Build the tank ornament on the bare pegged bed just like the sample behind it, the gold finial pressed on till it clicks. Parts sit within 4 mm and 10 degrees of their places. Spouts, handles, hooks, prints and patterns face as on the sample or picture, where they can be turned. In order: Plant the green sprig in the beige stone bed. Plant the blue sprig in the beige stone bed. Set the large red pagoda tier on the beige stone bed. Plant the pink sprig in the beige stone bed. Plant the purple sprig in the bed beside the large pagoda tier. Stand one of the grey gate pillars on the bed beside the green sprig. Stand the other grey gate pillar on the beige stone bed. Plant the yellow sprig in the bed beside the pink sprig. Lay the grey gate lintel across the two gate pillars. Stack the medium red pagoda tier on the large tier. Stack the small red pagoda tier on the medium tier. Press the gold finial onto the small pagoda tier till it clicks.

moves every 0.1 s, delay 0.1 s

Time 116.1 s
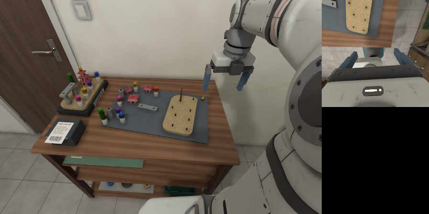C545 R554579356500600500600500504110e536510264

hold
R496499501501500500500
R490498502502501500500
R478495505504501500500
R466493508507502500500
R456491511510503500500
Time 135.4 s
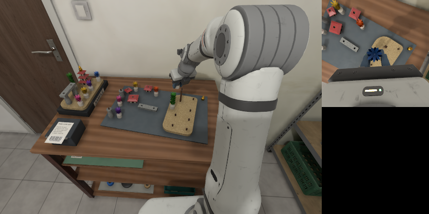C545 R528617412484591538592501538027e537520308

R549508518500493499500
R542522516500494499500
R532536513500495500500
R519546508500497500500
R509548504
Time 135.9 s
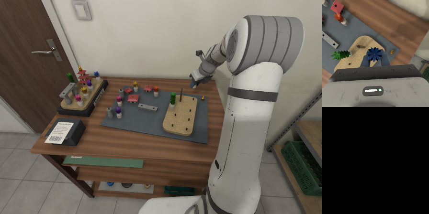C545 R549627420479591536587501549027e546527321

R502541500
R500529500
R500516499
hold
R500501500
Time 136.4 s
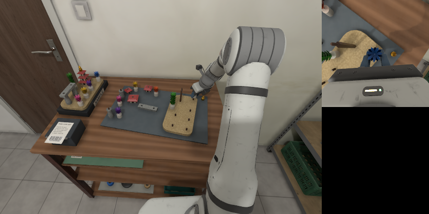C545 R550643421480591536587500549027e548532327

hold
hold
R500501499
R500503499
R500506500
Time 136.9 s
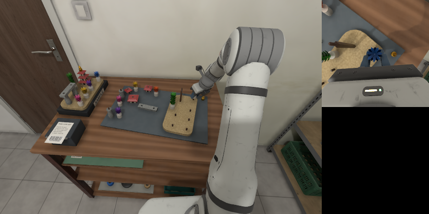C545 R550644421480591536587500549027e548532328

R500508500
R500509500
R500511499
R500515499
R500518499
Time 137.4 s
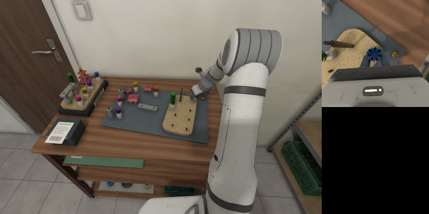C545 R550647421480591537587500549027e548534330

R500516499
R500514499
R500512499
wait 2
R500510499
R500507499
R500504499
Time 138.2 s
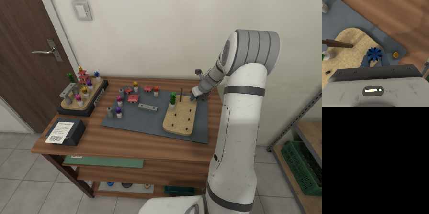C544 R550648421479591537587500549027e548534330

R500501499
R500500499
R500500499499500500513
hold
hold
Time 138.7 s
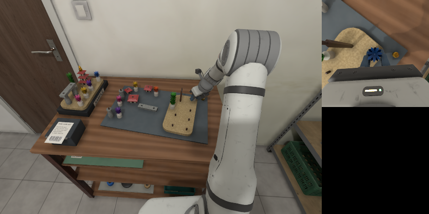C545 R550648421480591536587500549027e548534329

hold
R500499500
hold
R501498500
R501492499
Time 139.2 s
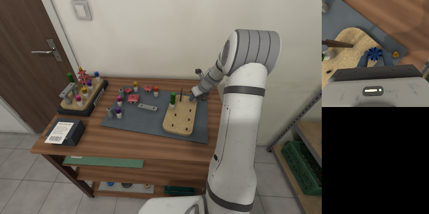C545 R550648421480591536587501549040e548534329

R502483497
R502468494
R501456491500499500500
R492450492501495500500
R480452494501491500500
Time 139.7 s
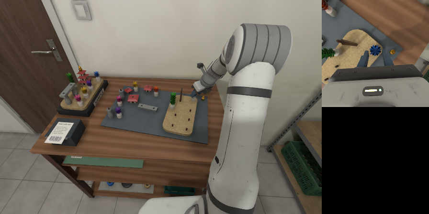C545 R551634418479591536587500550040e547527320

R463464498500486500500
R450477502500482500537
R443489505500480501500
R441494506500480501500
R441496506500480501500
